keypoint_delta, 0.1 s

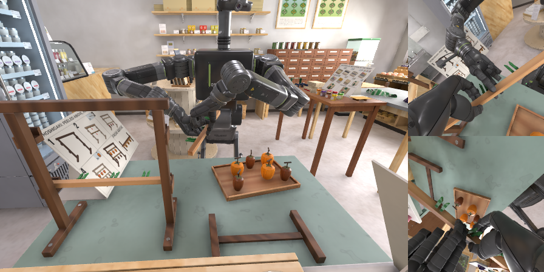R 12 272 661, 98 -4 -19, 5 100 5, 15, tips 15 30 125, 24 60 126, 6 61 126, -10 40 66, -22 40 59. L -1 269 608, 3 100 6, 94 -1 -34, 10, tips 15 -34 125, 23 -59 125, 7 -59 126, -10 -43 56, -22 -42 51. Base. Camera 491, 0 43 90, 100 1 0

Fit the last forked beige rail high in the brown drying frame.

R500500500501515501499484499t500506499i500495500m500494499r500499499l500500500 L500500500491500504510500497t503473489i498513495m498513494r500500500l501501500 B500500500
